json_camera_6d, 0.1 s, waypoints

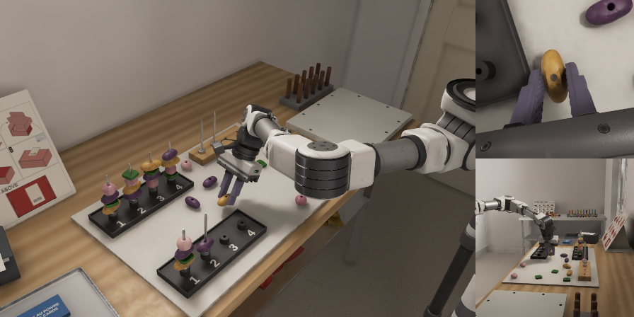R -28 102 1179, -35 90 28, -69 -45 57, 24. Base. Camera 1643, 5 -81 -58
{"arm": {"position": [-0.028, 0.102, 1.179], "rotation": [-0.635, -0.002, -0.772, -0.691, -0.445, 0.570], "gripper": 0.024}, "base": [0.000, 0.000, 0.000]}

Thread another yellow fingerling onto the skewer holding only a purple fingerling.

{"arm": {"position": [-0.051, 0.083, 1.086], "rotation": [-0.635, -0.002, -0.773, -0.690, -0.447, 0.568], "gripper": 0.021}, "base": [0.000, 0.000, 0.000]}
